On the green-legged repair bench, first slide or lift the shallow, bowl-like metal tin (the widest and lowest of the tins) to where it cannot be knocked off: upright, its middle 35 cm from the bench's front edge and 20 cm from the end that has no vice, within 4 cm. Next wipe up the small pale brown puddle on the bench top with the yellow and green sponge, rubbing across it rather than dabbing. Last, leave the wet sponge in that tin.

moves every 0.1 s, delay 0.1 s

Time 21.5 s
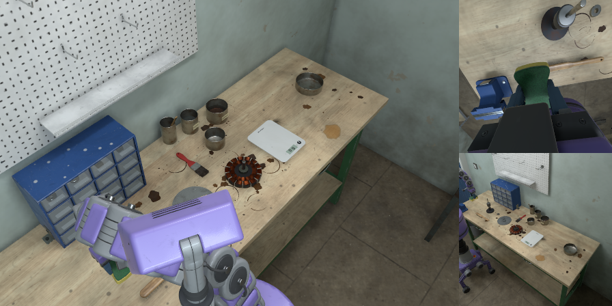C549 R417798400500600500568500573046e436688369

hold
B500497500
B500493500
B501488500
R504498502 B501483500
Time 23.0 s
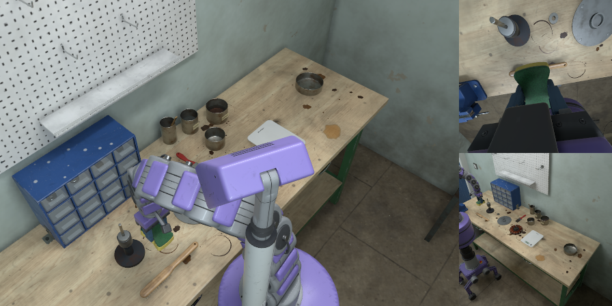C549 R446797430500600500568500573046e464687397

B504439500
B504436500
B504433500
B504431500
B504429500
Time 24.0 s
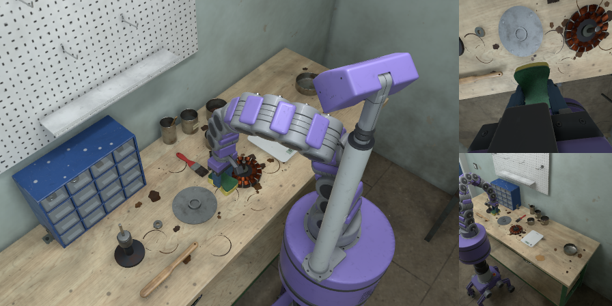C549 R499797483500600500568500573046e515687449

B505424500
B505425500
B504426500
B504427500
B504429500
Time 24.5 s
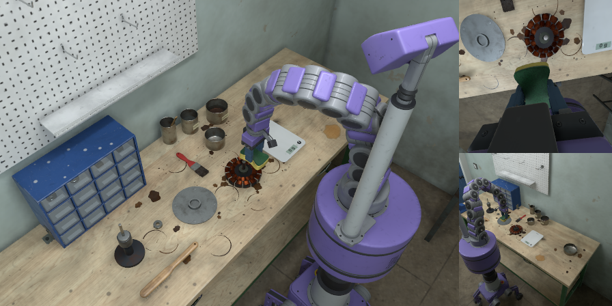C549 R527797512500600500568500573046e543687478

B504431500
B504433500
B504435500
B504438500
B503441500
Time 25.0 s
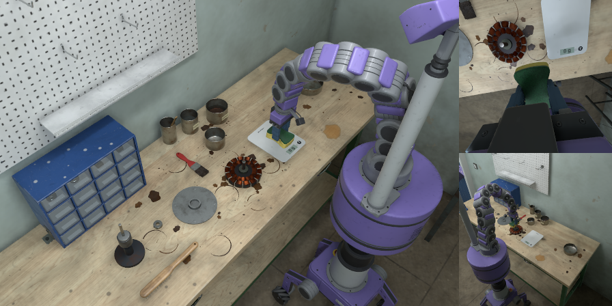C549 R553797538500600500568500573046e569688504

B503445500
B503448500
B503451500
B503455500
B503459500
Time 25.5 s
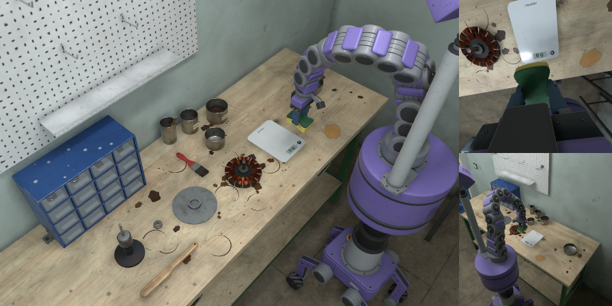C549 R573797559500600500568500573046e590688525

B502464500
B502469500
B501473500
B501478500
B501482500
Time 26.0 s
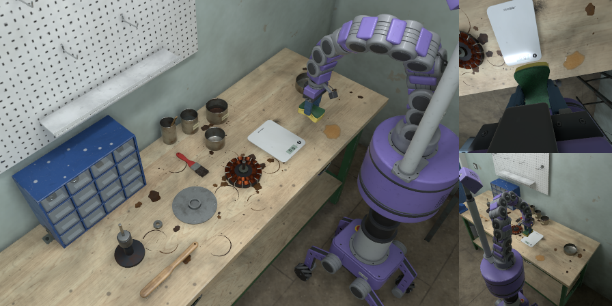C549 R586797571500600500568500573046e603688539

B501487500
B500492500
hold
hold
hold
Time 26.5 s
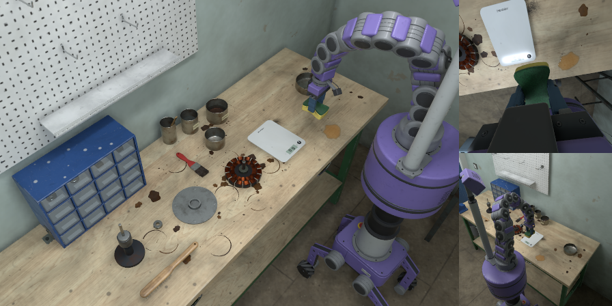C549 R589797575500600500568500573046e608688543

hold
hold
hold
R503500501
R509510506
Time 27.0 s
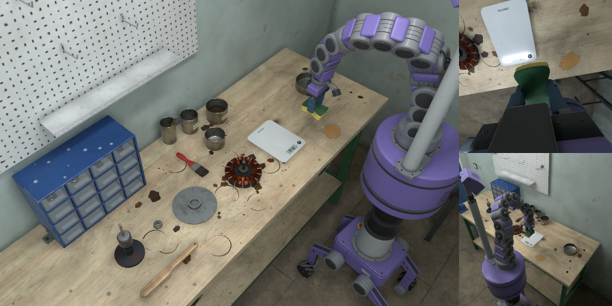C549 R589798574500600500568500573046e608688543

R516522511
R522534516
R526540519
R528543520
R529543520501501500500
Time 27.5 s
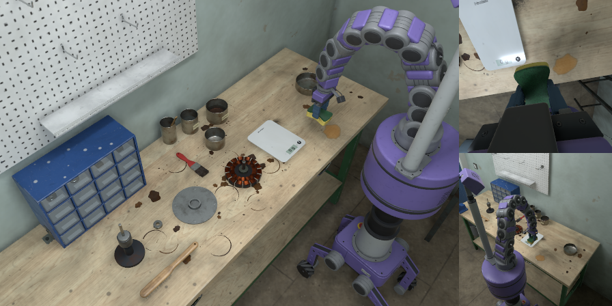C549 R598814582500600499568501573046e607695558

R529544520
R527545518
R519545513
R511544508
R505537503
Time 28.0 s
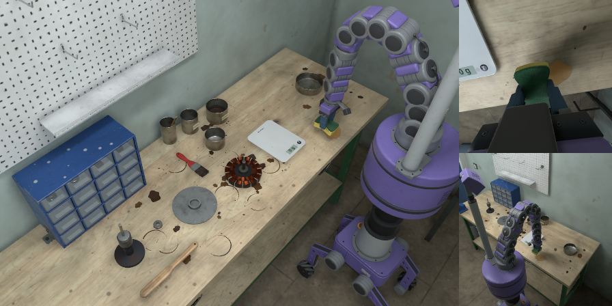C549 R610839590500600499568501573046e611714586

R502527501
R501519499
R501513500
R501506500
hold
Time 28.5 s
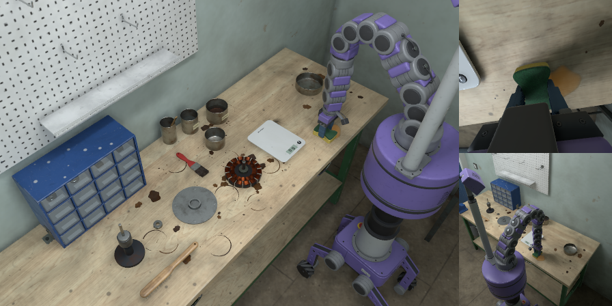C549 R611852591500600500568500573047e611729594

hold
R502501500
R504501502
R508500506
R514500513
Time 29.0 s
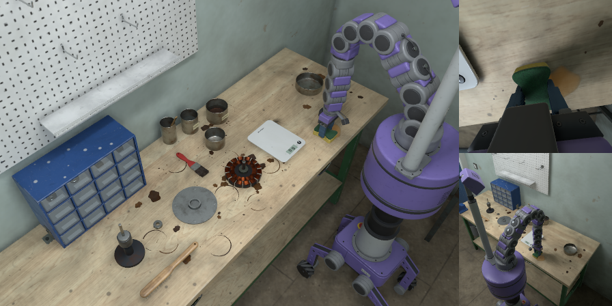C549 R611852592500600500568500573046e611730595

R520500520
R524500525
R526500527
R526500526501500499500
R524500523
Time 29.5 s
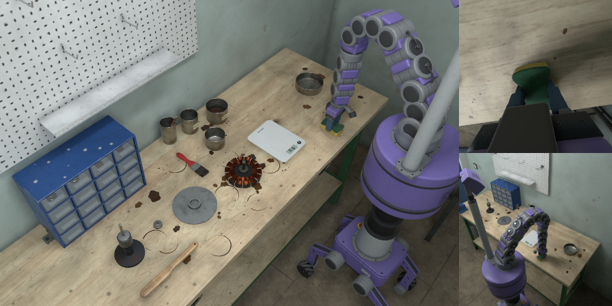C549 R622852603499600499568501573046e622729605

R520500514
R517500505
R511500495
R503500487
R493501481
